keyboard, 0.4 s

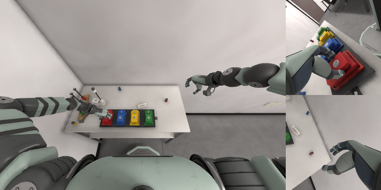R 270 423 326, -1 100 0, -42 0 91, 43, tips 13 11 104, 20 67 106, 6 67 105, -8 34 55. L -278 693 259, 3 100 -1, -100 3 -2, 41, tips 13 -11 104, 20 -64 105, 5 -65 105, -8 -36 47. Base. Head 0 56. Camera 1554, 0 83 56, 100 0 0

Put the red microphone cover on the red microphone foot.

L> z5 thumb 0 5 0 index 0 -5 0 middle 0 -5 0
